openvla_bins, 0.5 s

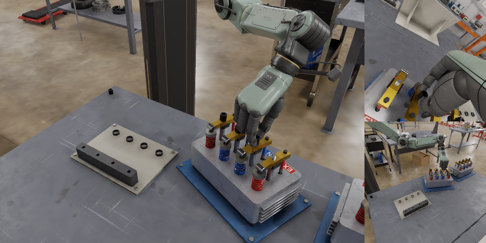R 176 37 777, -3 80 60, -83 32 -46, 2, tips 15 40 149, 25 70 150, 8 54 84, -13 51 74. Base. Camera 703, -1 -79 -61

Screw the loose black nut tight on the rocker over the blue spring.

128 128 128 128 128 128 22 127 117 130 126 138 130 128 128 128 128 128 128 128 128 128
